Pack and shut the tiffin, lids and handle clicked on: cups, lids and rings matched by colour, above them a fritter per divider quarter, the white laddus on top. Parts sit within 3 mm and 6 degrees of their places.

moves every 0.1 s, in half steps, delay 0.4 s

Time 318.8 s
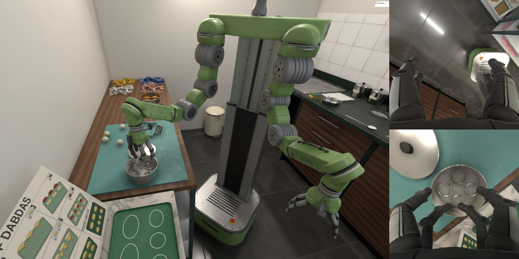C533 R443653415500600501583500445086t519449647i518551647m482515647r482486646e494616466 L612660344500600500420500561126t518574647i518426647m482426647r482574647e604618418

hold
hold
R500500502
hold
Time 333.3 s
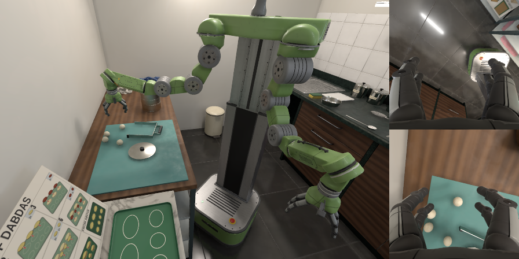C533 R375650510485596525583499556089t519446647i518551647m482551647r482449647e461597495 L612659344500600500420500561126t518574647i518426647m482426647r482574647e604618418

R489514475500492504500
R497512488
R499508494500498502500
R500504498
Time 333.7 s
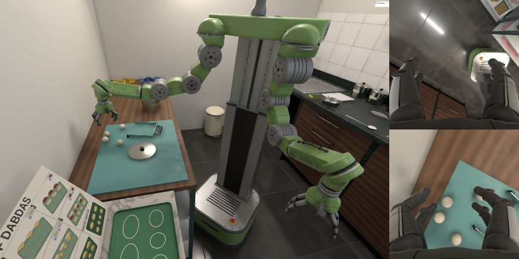C533 R368655496478594525573499568084t518447646i518547647m482547647r482453647e458596489 L612659344500600500420500561126t518574647i518426647m482426647r482574647e604618418

R502502500
R502502502
hold
hold
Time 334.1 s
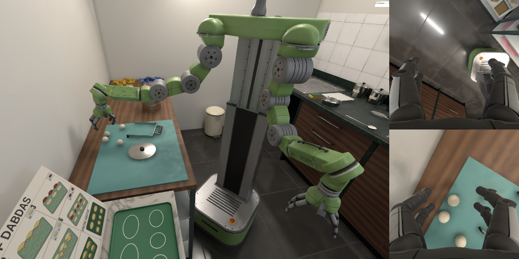C533 R366658493476594525571500570085t518449646i518550647m482550647r482450647e458597488 L612659344500600500420500561126t518574647i518426647m482426647r482574647e604618418

hold
hold
hold
hold
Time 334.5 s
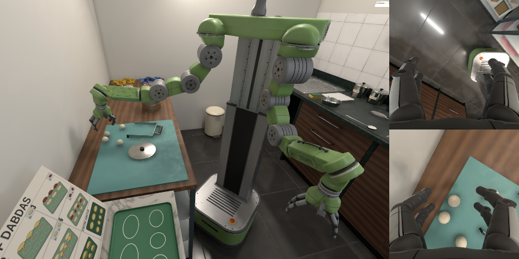C533 R366658494476594525571500570085t518449646i518550647m482550647r482450647e458597488 L612659344500600500420500561126t518574647i518426647m482426647r482574647e604618418

hold
Rm500485500r500515500
hold
Rm500485500r500515500
Rm500491500r500509500
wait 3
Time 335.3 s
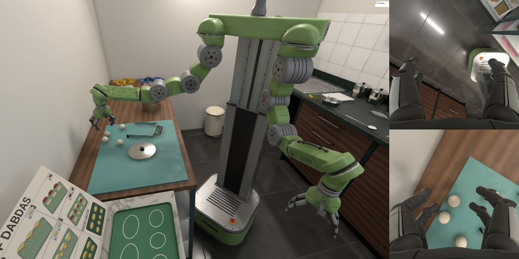C533 R366658494476594525571500570085t518449646i518550647m482536647r482464647e458597488 L612659344500600500420500561126t518574647i518426647m482426647r482574647e604618418

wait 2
R502516502
R502534502
R502540502
R502538500
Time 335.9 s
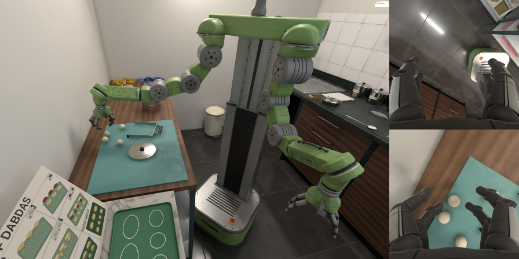C533 R366658494476594525571500570085t518449646i518550647m482531647r482469647e458597488 L612659344500600500420500561126t518574647i518426647m482426647r482574647e604618418

R502532500
R502522500
R502512502
R504510502
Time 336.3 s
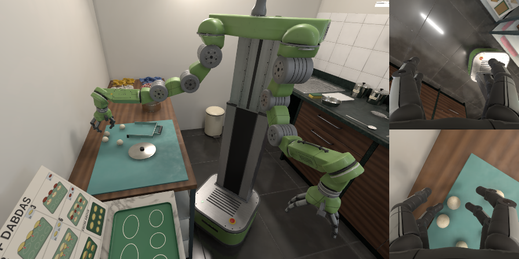C533 R366665494476594525571500570085t518449646i518550647m482531647r482469647e458598488 L612659344500600500420500561126t518574647i518426647m482426647r482574647e604618418

R502504500
hold
hold
hold
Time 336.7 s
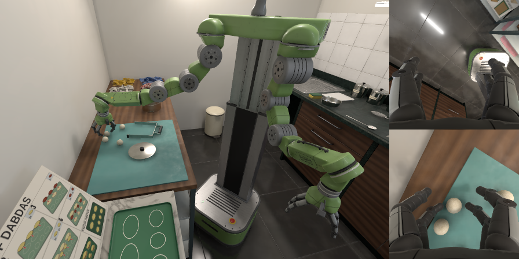C533 R366670494476594525571500570085t518449646i518550647m482531647r482469647e457599488 L612659344500600500420500561126t518574647i518426647m482426647r482574647e604618418

Rm500497500r500503500
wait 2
R502498502m500497500r500503500
Rm500497500
Rm500497500r500503500
Rm500497500r500503500
Rm500497500r500503500
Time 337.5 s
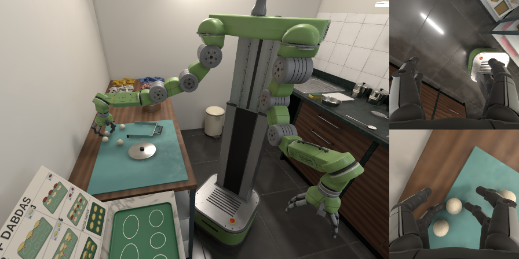C533 R366670494476594525571500570085t518449646i518550647m482528647r482472647e457599488 L612659344500600500420500561126t518574647i518426647m482426647r482574647e604618418

Rm500497500r500503500
Rm500497500r500503500
Rm500497500
Rr500503500
R504494502
R507478511500498500500
R511460527
R521448554500498500500
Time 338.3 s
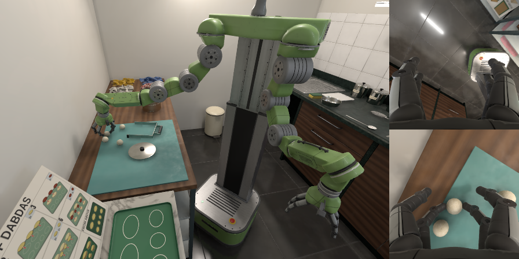C533 R366670494476594525571500570085t518449646i518550647m482524647r482475647e457599488 L612659344500600500420500561126t518574647i518426647m482426647r482574647e604618418

R532446579500498500500
R540448600500496500500
R541450610500496500500
R544452614500496498500
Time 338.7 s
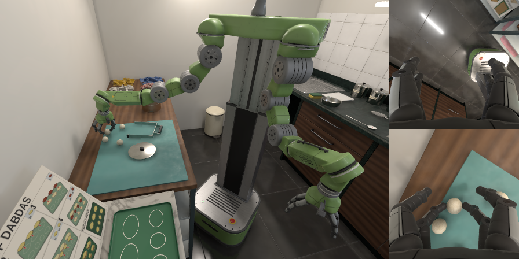C533 R368665497476594524570500571085t518449646i518550647m482524648r482476648e461601491 L612659344500600500420500561126t518574647i518426647m482426647r482574647e604618418

R544450614500494498500
R544450614
R542450614502494500500
R542452612502494500500
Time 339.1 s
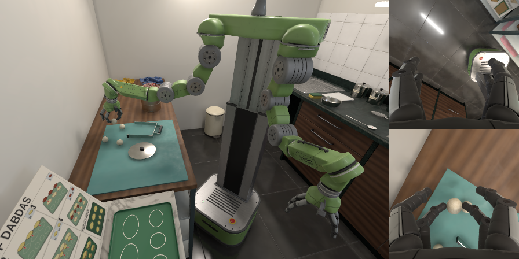C533 R375655518475594523568501573085t518449646i518550647m482524648r482476648e469604500 L612659344500600500420500561126t518574647i518426647m482426647r482574647e604618418

R544452612500494498500
R544450614500494500500
R544452612500494500500
R544452612502496500500
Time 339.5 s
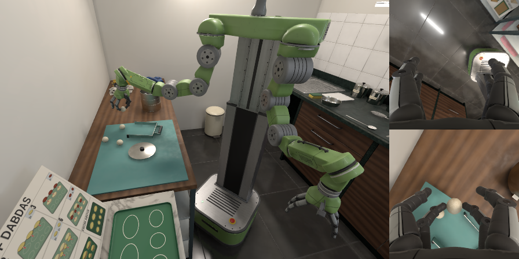C533 R385643545474594522564500576085t518449646i518550647m482524648r482476648e474603510 L612659344500600500420500561126t518574647i518426647m482426647r482574647e604618418

R544450612502496500500
R544450612500494500500
R543452610
R541460606502496498500
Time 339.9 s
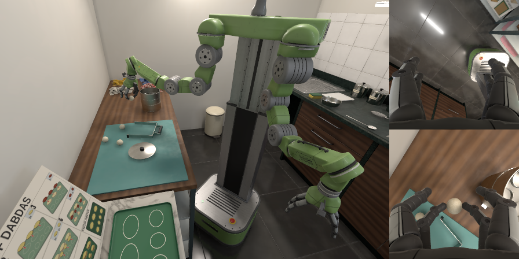C533 R393635565473594520561501579085t518449646i518550647m482524648r482476648e476598521 L612659344500600500420500561126t518574647i518426647m482426647r482574647e604618418

R538472594
R531496575502498500500
R523516554500498502500
R514524531
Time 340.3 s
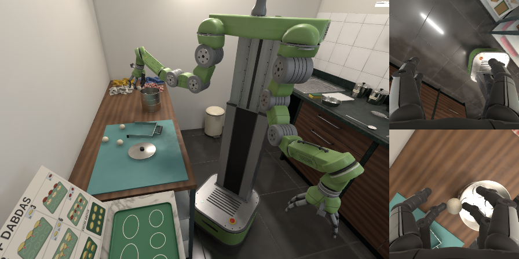C533 R402625589472594519559501581085t518449646i518550647m482524648r482476648e476590533 L612659344500600500420500561126t518574647i518426647m482426647r482574647e604618418

R507522511
R502516502502500500500
R502510500
R502506500
